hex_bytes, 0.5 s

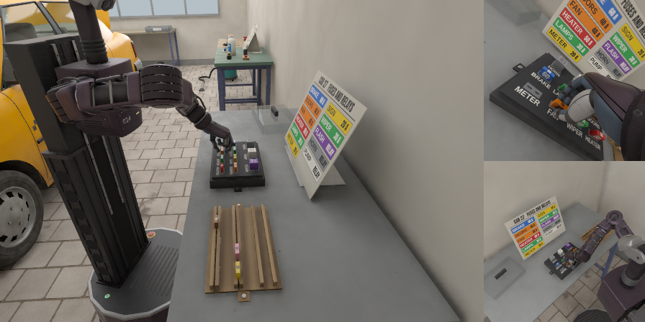R -80 467 868, 3 100 1, 100 -4 4, 17, tips 13 24 104, 20 54 105, 5 53 105, -9 34 51, -18 33 47. Base. Camera 526, -1 51 86, 100 2 0

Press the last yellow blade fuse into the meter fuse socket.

78B8136B9800800800BFA7FB7E47F88018188067FF81E80080280482F7FC7FD80C800800800
